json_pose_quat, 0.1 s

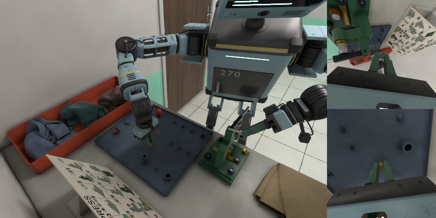R 484 -344 49, -1 6 -100, 94 -34 -3, 15. L 501 26 256, 22 -76 -61, 85 -16 50, 14. Base. Camera 961 -68 701, -71 -29 -64, -34 94 -5
{"right": {"position": [0.484, -0.344, 0.049], "rotation": [0.026, -0.817, -0.575, -0.014], "gripper": 0.015}, "left": {"position": [0.501, 0.026, 0.256], "rotation": [0.420, 0.751, 0.492, -0.129], "gripper": 0.014}, "base": [0.000, 0.000, 0.000]}

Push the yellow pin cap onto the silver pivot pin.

{"right": {"position": [0.477, -0.313, 0.068], "rotation": [0.106, -0.837, -0.534, -0.049], "gripper": 0.000}, "left": {"position": [0.491, 0.052, 0.232], "rotation": [0.412, 0.778, 0.448, -0.156], "gripper": 0.000}}
